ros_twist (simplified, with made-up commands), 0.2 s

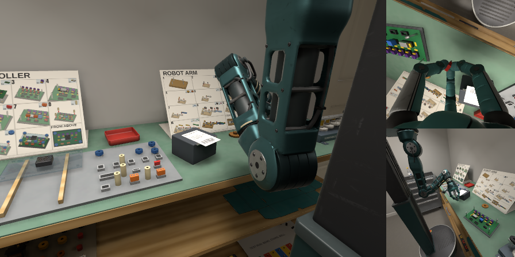R 299 -162 104, 17 -23 -96, 24 95 -19, 0, tips 0 -13 152, 5 3 148, -5 3 148. Base. Camera -167 290 365, 83 -43 -36, -45 -89 3

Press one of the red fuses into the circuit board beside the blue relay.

twist: {linear: {x: 0.182, y: 0.271, z: -0.011}, angular: {x: 0.03, y: 0.03, z: 1.68}}
gripper: {position: 0.018}
thumb: {thumb_x: 0.000, thumb_y: 0.000, thumb_z: 0.000}
index: {index_x: 0.000, index_y: 0.000, index_z: 0.000}
middle: {middle_x: 0.000, middle_y: 0.000, middle_z: 0.000}
cmd_vel: {linear: {x: 0.000, y: 0.000}, angular: {z: 0.00}}
